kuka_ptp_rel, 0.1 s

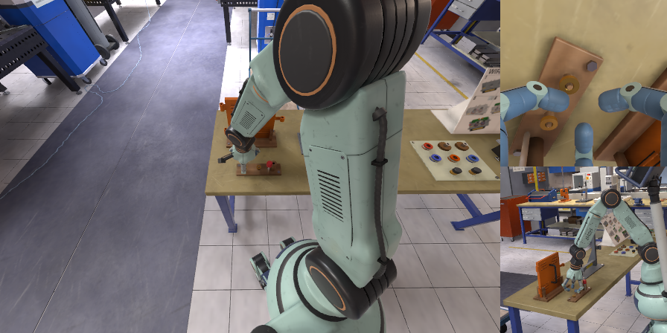R joints -7 18 124 -27 19 59, 427 22 56, 22 -10 -97, 86 -45 24, 30, tips 0 -23 133, 20 12 132, -20 12 132. Torso joints 262. Base. Camera 37 180 658, 49 -23 -84, -43 -90 0

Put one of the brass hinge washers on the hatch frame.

PTP_REL {A1 -0.04, A2 0.06, A3 0.02, A4 -0.15, A5 -0.05, A6 0.20}
GRIP(30.5)
